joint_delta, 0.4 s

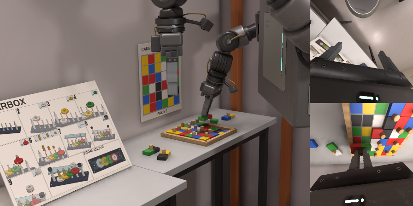R joints 85 115 -108 117 -52 -15 112, 232 -651 74, 28 -13 -95, 43 90 0, 12. L joints 131 11 -102 122 -64 32 -156, 382 64 330, 0 0 -100, 0 100 0, 110. Torso joints 766. Base. Camera 415 1119 539, 1 -97 -23, -100 0 -3

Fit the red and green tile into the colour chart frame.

R504489450498544479489488 L501501501501500501500500 T499 B500500500
